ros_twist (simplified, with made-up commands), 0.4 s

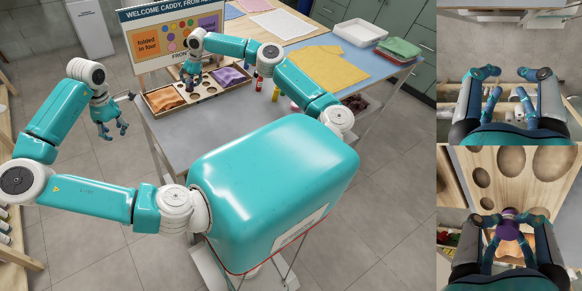R 642 -65 61, 15 15 -98, -71 71 0, 32, tips 0 -24 123, 22 0 123, 0 22 123, -25 0 123. L 421 316 158, -1 -1 -100, -72 -70 1, 40, tips 0 27 123, 27 0 123, 0 -27 123, -27 0 123. Base. Camera -200 326 747, 52 -35 -78, -53 -85 2

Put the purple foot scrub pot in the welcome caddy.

right_twist: {linear: {x: 0.001, y: 0.001, z: -0.005}, angular: {x: 0.00, y: 0.00, z: 0.00}}
right_gripper: {position: 0.017}
right_thumb: {thumb_x: 0.000, thumb_y: 0.000, thumb_z: 0.000}
right_index: {index_x: 0.000, index_y: 0.000, index_z: 0.003}
right_middle: {middle_x: 0.000, middle_y: 0.000, middle_z: 0.000}
right_ring: {ring_x: 0.000, ring_y: 0.000, ring_z: 0.000}
left_twist: {linear: {x: 0.000, y: 0.000, z: 0.000}, angular: {x: 0.00, y: 0.00, z: 0.00}}
left_gripper: {position: 0.040}
left_thumb: {thumb_x: 0.000, thumb_y: 0.000, thumb_z: 0.000}
left_index: {index_x: 0.000, index_y: 0.000, index_z: 0.000}
left_middle: {middle_x: 0.000, middle_y: 0.000, middle_z: 0.000}
left_ring: {ring_x: 0.000, ring_y: 0.000, ring_z: 0.000}
cmd_vel: {linear: {x: 0.000, y: 0.000}, angular: {z: 0.000}}
